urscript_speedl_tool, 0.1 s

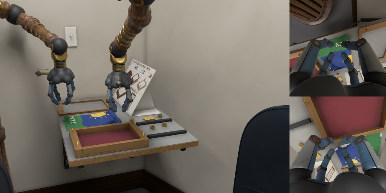R -117 451 1329, 1 100 0, -76 0 65, 40, tips 0 -30 179, 30 0 179, 0 30 179, -30 0 179. L -421 450 1433, -3 99 11, -78 -10 62, 40, tips 0 30 179, 30 0 179, 0 -30 179, -29 0 179. Base. Camera 587, 0 29 96, 100 -1 0

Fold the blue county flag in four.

speedl(in_tool([0.010, -0.003, -0.003, 0.00, 0.00, 0.00]), a=5) # right
rq_move(202) # right
set_thumb([0.000, 0.000, 0.000]) # right
set_index([0.000, 0.000, 0.000]) # right
set_middle([0.000, 0.000, 0.000]) # right
set_ring([0.000, 0.000, 0.000]) # right
speedl(in_tool([-0.005, 0.012, -0.004, -0.01, 0.00, 0.05]), a=5) # left
rq_move(203) # left
set_thumb([0.000, 0.000, 0.000]) # left
set_index([0.000, 0.000, 0.000]) # left
set_middle([0.000, 0.000, 0.000]) # left
set_ring([0.000, 0.000, 0.000]) # left
set_base([0.000, 0.000, 0.00])
